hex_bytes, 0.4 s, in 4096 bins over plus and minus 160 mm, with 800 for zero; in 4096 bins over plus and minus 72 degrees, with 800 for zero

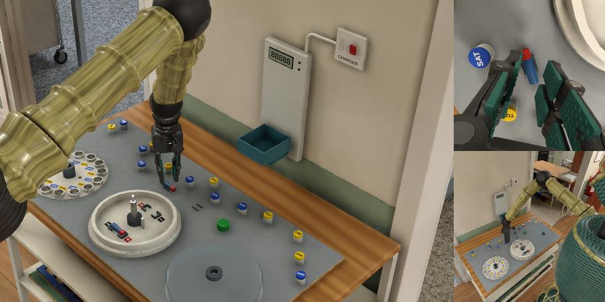R -142 1174 1542, -1 100 0, -98 -1 -19, 27. Base. Camera 1243, 1 58 81, 100 -2 0

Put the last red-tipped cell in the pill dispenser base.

7F97FD836800801BC8C30800800800
